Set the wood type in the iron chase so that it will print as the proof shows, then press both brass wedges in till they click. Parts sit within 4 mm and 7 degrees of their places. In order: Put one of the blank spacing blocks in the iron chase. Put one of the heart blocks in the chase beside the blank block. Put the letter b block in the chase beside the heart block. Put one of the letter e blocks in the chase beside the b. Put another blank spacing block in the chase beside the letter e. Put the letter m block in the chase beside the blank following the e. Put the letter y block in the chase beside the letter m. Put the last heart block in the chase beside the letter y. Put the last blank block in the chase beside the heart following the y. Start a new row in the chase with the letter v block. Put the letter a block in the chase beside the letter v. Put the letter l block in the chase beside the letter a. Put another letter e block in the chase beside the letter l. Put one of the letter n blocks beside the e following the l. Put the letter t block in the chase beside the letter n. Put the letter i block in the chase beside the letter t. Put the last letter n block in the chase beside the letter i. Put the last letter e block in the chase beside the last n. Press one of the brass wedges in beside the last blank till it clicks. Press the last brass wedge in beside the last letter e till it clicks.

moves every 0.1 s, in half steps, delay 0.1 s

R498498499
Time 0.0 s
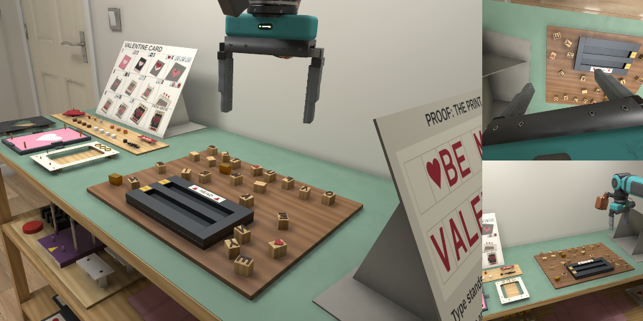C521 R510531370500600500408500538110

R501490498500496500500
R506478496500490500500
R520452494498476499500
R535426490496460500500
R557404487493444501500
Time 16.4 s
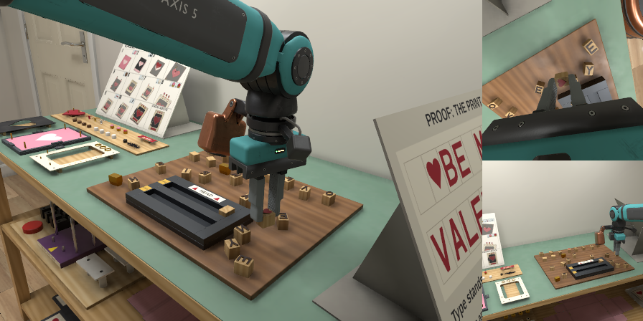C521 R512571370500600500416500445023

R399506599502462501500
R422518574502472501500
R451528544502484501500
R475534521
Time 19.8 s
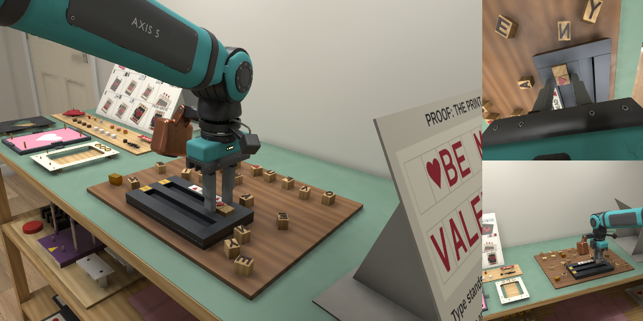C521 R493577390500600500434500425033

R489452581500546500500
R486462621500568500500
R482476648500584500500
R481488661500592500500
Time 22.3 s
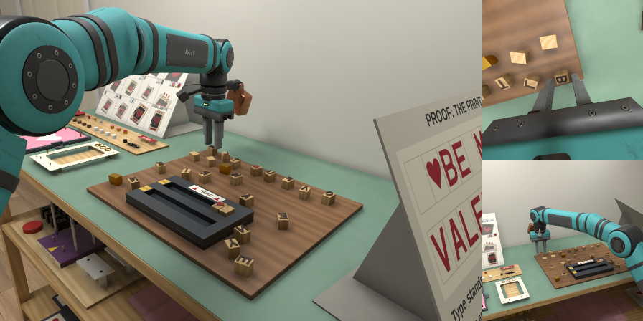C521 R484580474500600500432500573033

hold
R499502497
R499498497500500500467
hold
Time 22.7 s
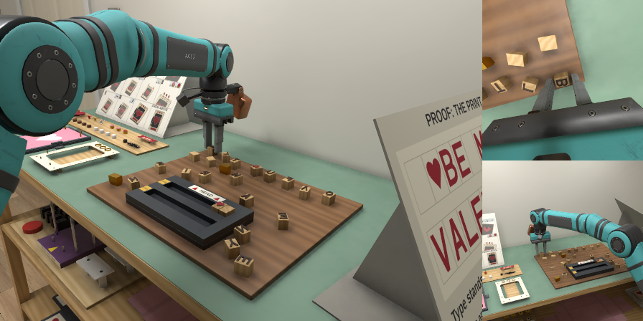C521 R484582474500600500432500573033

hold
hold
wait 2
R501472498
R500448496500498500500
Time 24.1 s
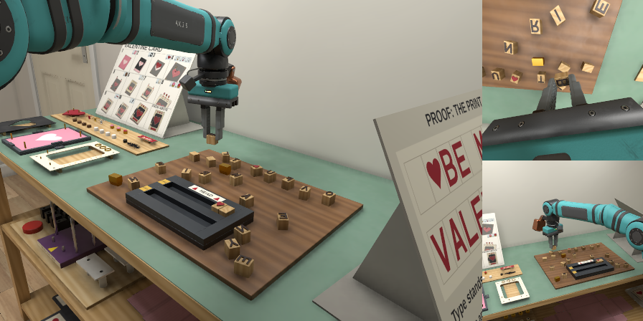C521 R486567451500600500406500534023

R509498337500404500500
R509498337500404500500
R509498337498404499500
R509498337498406499500
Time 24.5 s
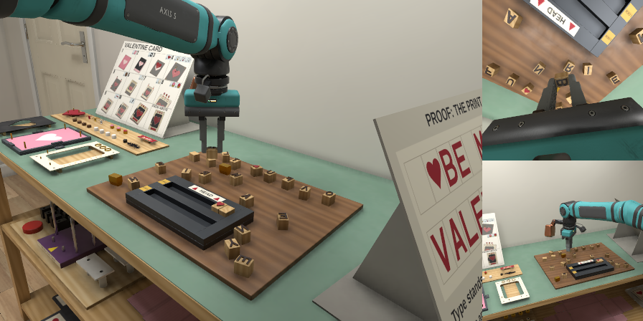C521 R487567427500600501401500485023

R509500337498406499500
R508508343498408499500
R506522368498424499500
R504536401498442499500
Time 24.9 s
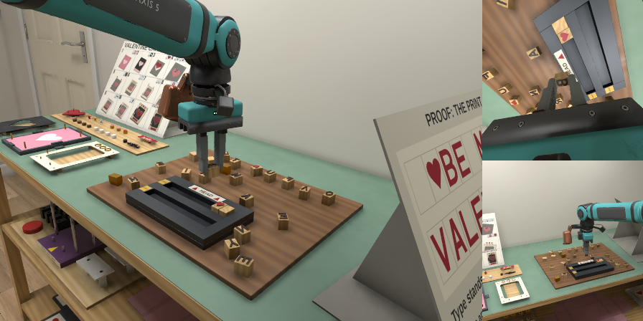C521 R488568403500600501420501440023

R503542442497466501500
R503542470
R499530488
R498516495500498500500
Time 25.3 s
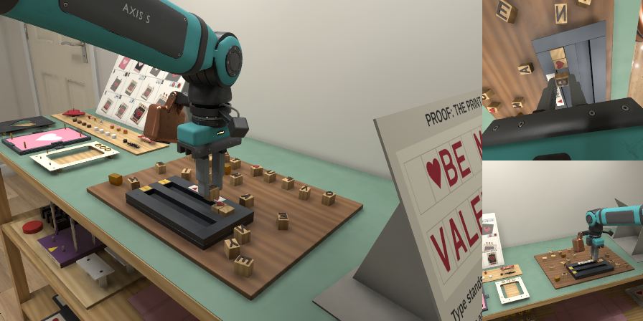C521 R489574394500600500433500426023

hold
hold
hold
R501500498
R501504498500498500500
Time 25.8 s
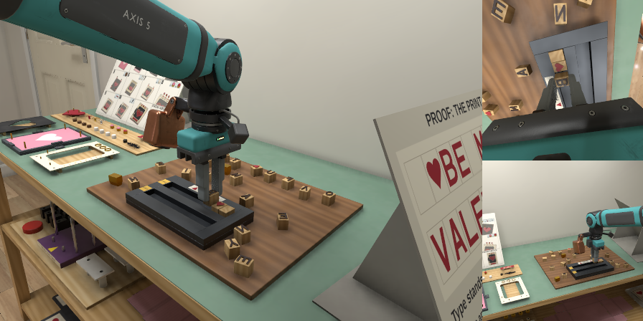C521 R489576393500600500434500425023

R502508496
R502510496
R500512496
R499514497
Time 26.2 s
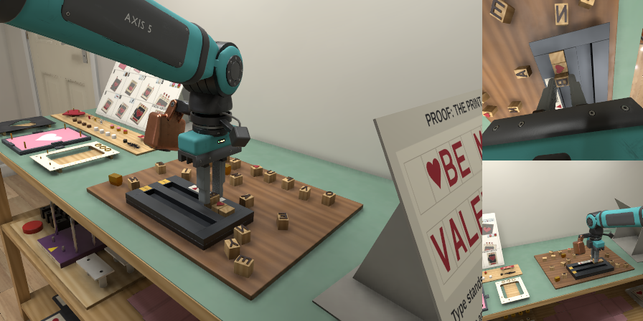C521 R489577393500600500434500425023

R499514497
R501512498
R502508496
hold
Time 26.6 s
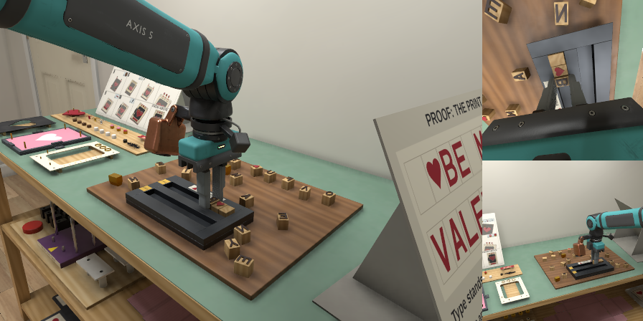C521 R489579393500600500434500425023

R502500496
hold
hold
hold
R499498497500500500510
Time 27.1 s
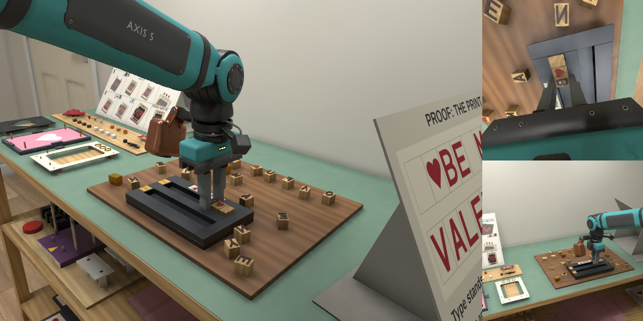C521 R490580393500600500434500425023

hold
hold
hold
R498482499
R500466496500502500500
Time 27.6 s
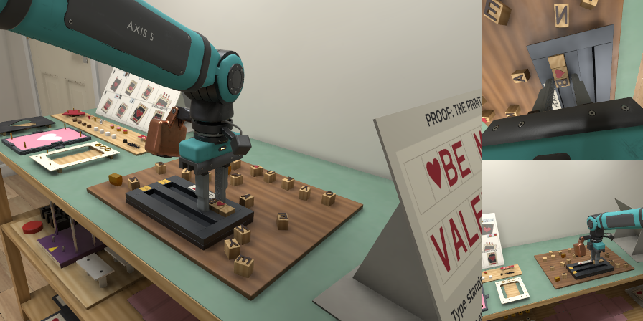C521 R490580393500600500434500425033

R505456485501514498500
R512456464500532500500
R524464428500566500500
R537474396500596500500
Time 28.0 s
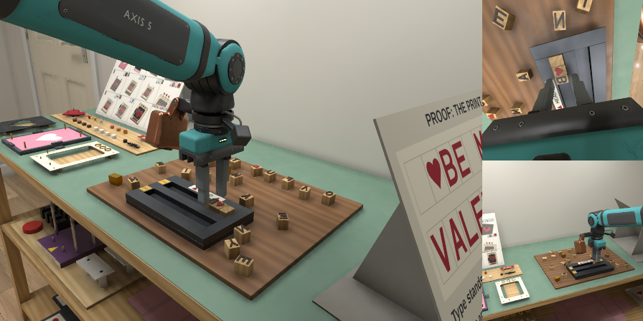C521 R490575391500600500431500428033

R544484371500618500500
R549490360500630500500
R551498356500634500500
R549506360500630500500
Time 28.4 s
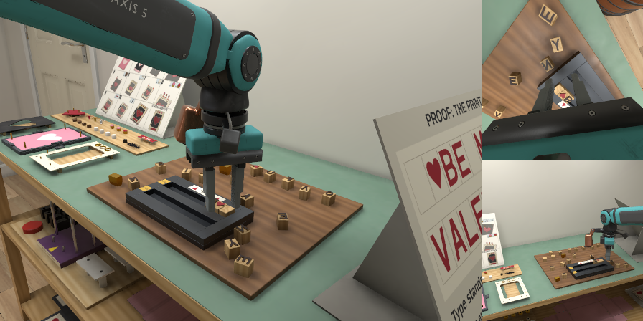C521 R496572375500600500404500473033

R541520382499608497500
R529530412499580497500
R518528447499548497500
hold
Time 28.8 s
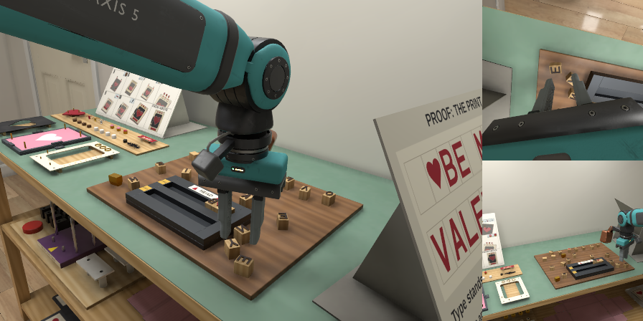C521 R503574356500600501406499533033

hold
hold
hold
hold
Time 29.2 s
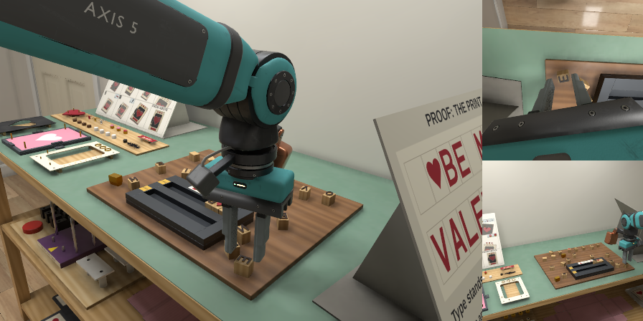C521 R504577353500600500410500543033

R497512501500502500500
R497524501
R497532501
R497528501
R498518499
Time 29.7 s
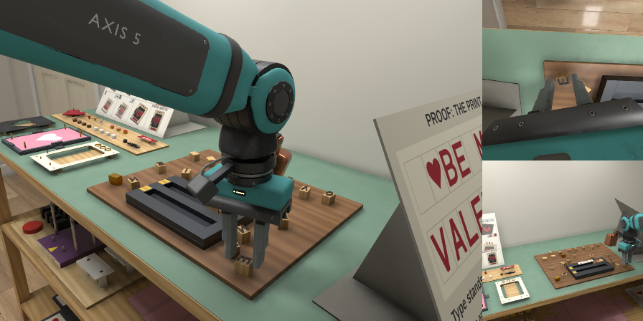C521 R504579353500600500410500544033

R498510499
hold
R498500499500500500467
hold
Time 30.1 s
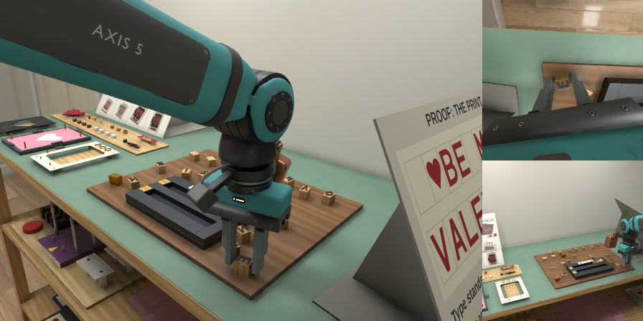C521 R504582353500600500410500544033

hold
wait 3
R498472499
R497450501500502500500
R493430510500514500500
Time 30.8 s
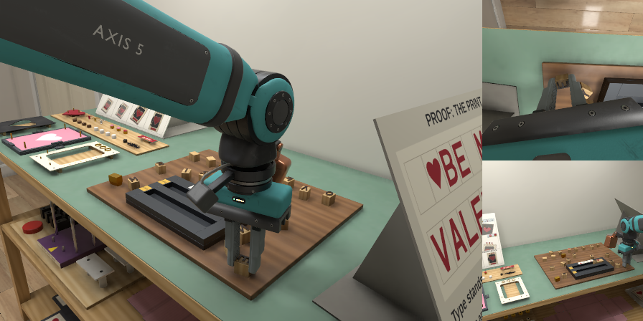C521 R504582353500600500410500544023

R487430523500530500500
R476440548500560500500
R467454571500588500500
R459470589500608500500
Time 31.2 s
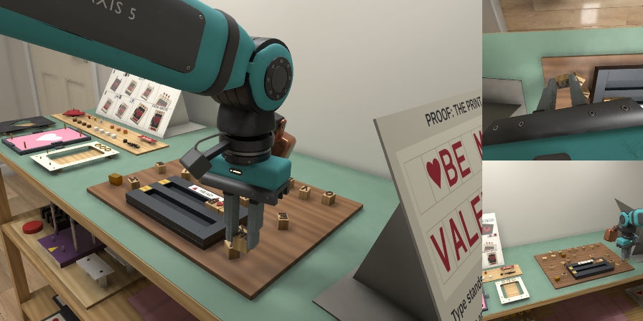C521 R503572356500600500416500554023

R456484596500618500500
R454492600500622500500
R454496600503624499500
R454498600502624501500
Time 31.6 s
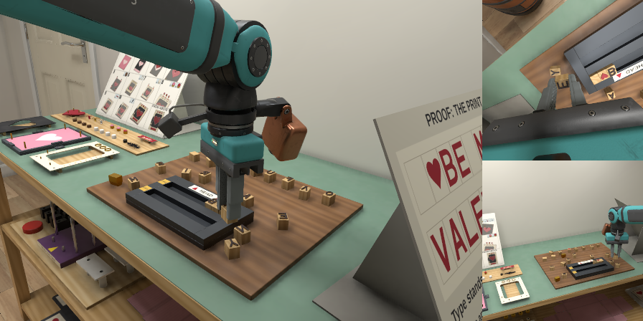C521 R497569370500600500459500591023

R454498600502624501500
R453500602500624500500
R455504598500620500500
R462514582500602500500
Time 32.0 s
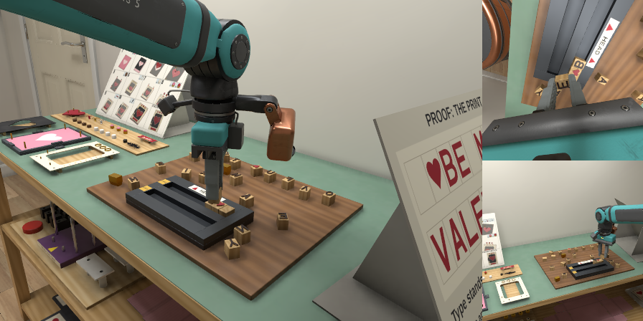C521 R491569385500600500522500597023

R471524559502576501500
R482532534502546501500
R491536516
R496528505
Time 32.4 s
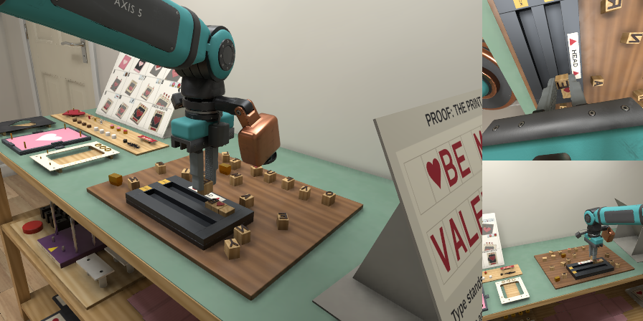C521 R486572396500600500563500577023

hold
hold
hold
hold
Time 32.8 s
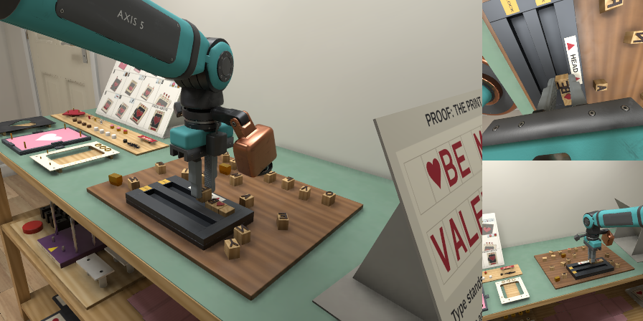C521 R485576396500600500566500575023

R500498500
R501500498500498500500
R501504498
R502508496
R502512496
R502514496
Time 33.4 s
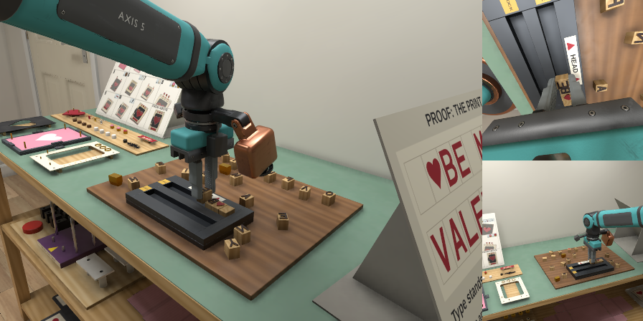C521 R486576396500600500566500575023

R501514498
R501512498
R502510496
hold
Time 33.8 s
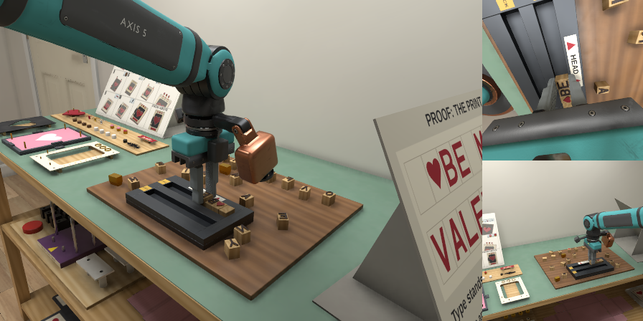C521 R486579396500600500566500575023

R502502496
hold
hold
R499498497
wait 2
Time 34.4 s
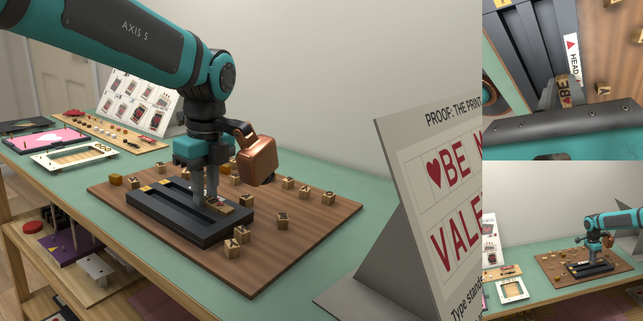C521 R486580396500600500566500575023

R499498497500500500510
hold
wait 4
R498482499
R499466502500498500500
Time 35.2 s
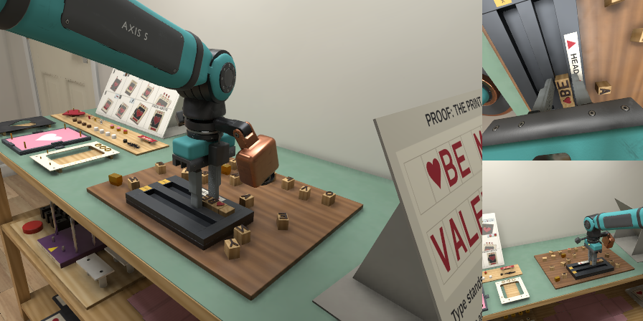C521 R486580396500600500566500575033

R499452517500490500500
R497452540500476500500
R495458582500456500500
R492470617500434500500
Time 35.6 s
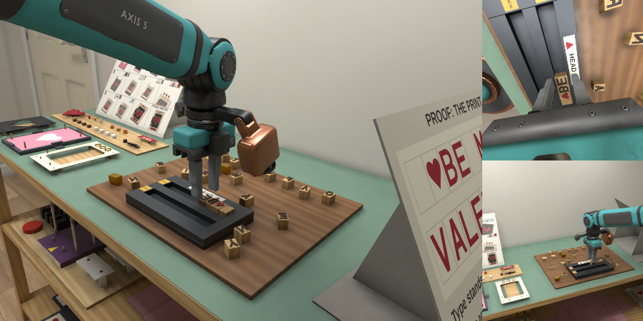C521 R486575397500600500564500577033

R490480645500420500500
R491490659500412500500
R491494663500410500500
R491498663502410501500
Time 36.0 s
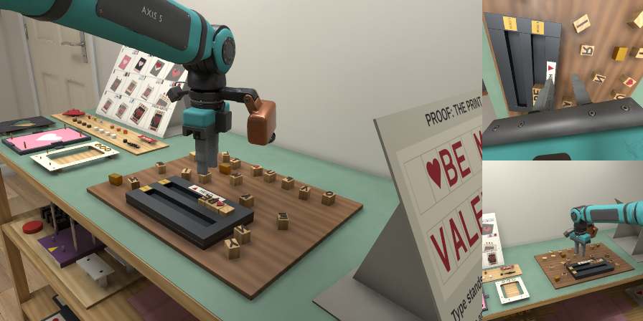C521 R486571417500600499531501595033

R491502663502410501500
R491510659503412499500
R492524633503426499500
R492536600503444499500
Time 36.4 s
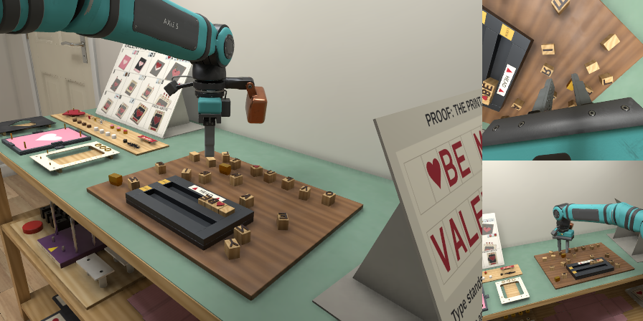C521 R485571441500600499485501599033

R496532557502468501500
R498520528502484501500
hold
hold
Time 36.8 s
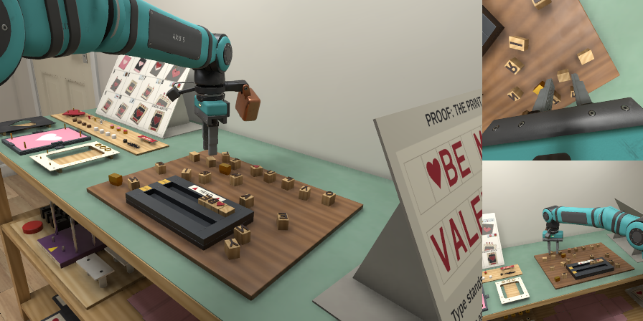C521 R484576454500600500461500592033

hold
hold
R499512497
R500524496
R500532496
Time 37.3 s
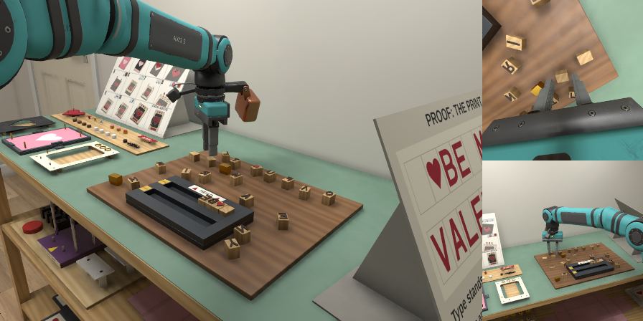C521 R484577454500600500461500592033

R501528498
R501518498
hold
hold
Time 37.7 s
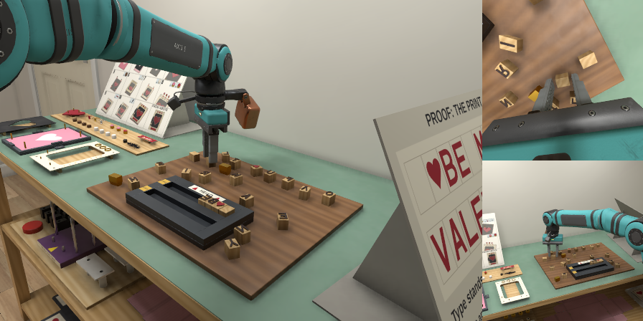C521 R484581454500600500461500592033

R499498497500500500467
hold
hold
hold
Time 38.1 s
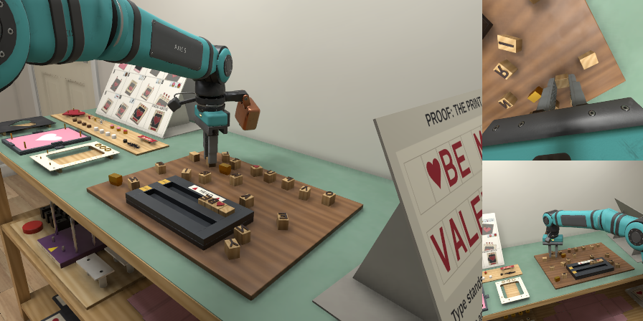C521 R484582454500600500461500592023

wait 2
R498474499
R500450496
R499430482500510500500
R499426460500522500500
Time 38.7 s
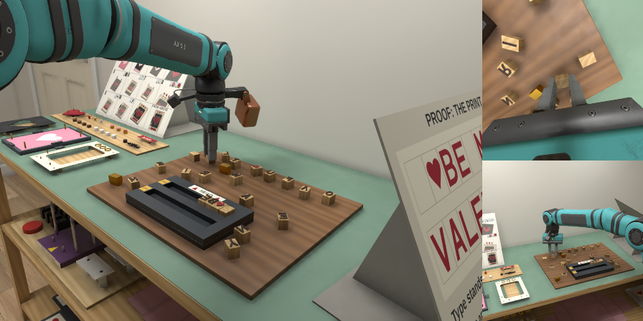C521 R484578454500600500461500592023

R498436424500544500500
R495450387500564500500
R495468361500580500500
R495482348500588500500
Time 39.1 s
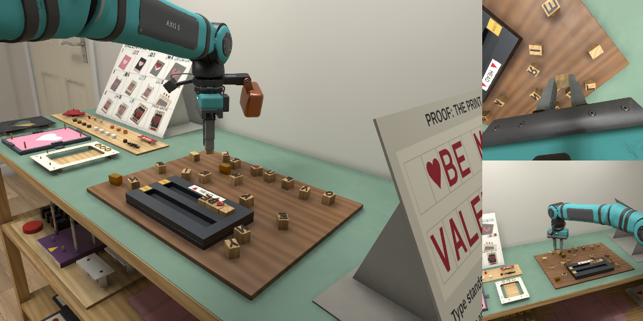C521 R483570443500600500482500598023

R495492344500592500500
R495498344498592499500
R495500344498592499500
R495506348498588499500
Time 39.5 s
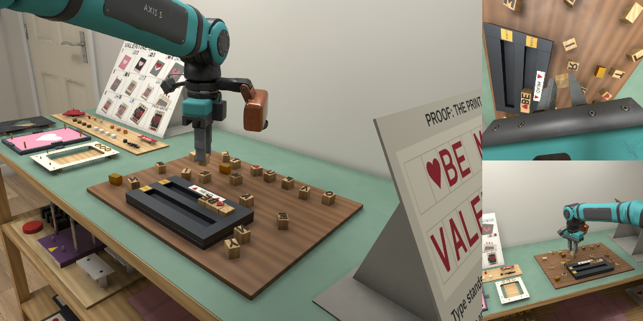C521 R483568420500600501529499596023

R494516374498574499500
R495526405498556499500
R497534444
R498538471500516500500
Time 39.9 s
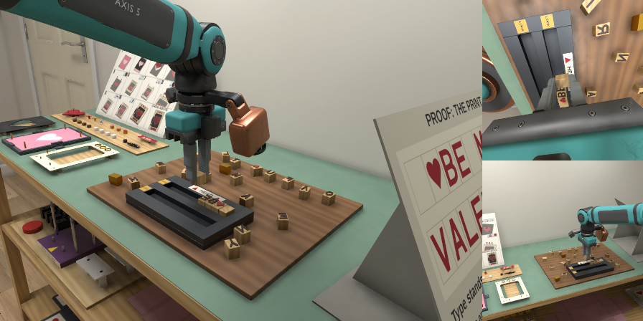C521 R482571402500600500563500578023

R499528488500506500500
R500516496
hold
hold
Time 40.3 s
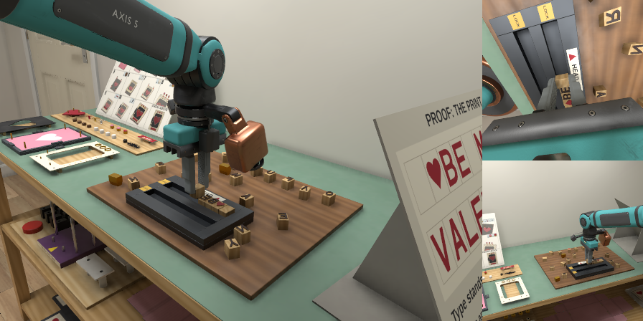C521 R482575400500600500566500575023

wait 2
R499500497
R502502496
R502506496
R502510496
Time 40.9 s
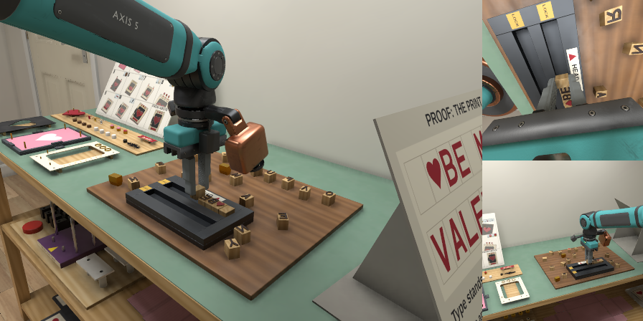C521 R482576399500600500566500575023

R502512496
R499514497
R499512497
R502510496
